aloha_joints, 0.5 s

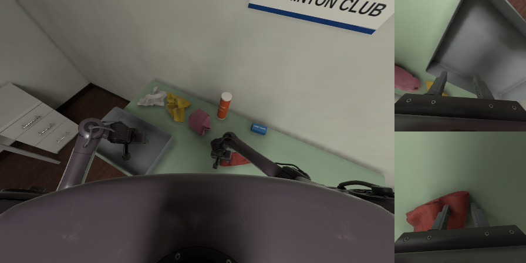R joints 17 19 -49 68 -60 -72 116, 350 -166 21, -8 -30 -95, 25 92 -31, 44. L joints -9 33 4 111 -84 -58 93, 398 298 211, 26 0 -97, 0 100 0, 55. Torso joints 941. Base. Head 0 62. Camera 118 1 853, 47 0 -88, 0 -100 0
[-0.149, 0.579, 0.078, 1.946, -1.467, -1.007, 1.627, 0.50, 0.293, 0.332, -0.858, 1.185, -1.055, -1.257, 2.018, 0.40, 0.941, 0.000, 0.000, 0.000, 0.001, 1.082]

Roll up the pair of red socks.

[-0.148, 0.579, 0.078, 1.946, -1.468, -1.007, 1.629, 0.50, 0.292, 0.330, -0.860, 1.181, -1.053, -1.261, 2.018, 0.00, 0.941, 0.000, 0.000, 0.000, 0.000, 1.082]
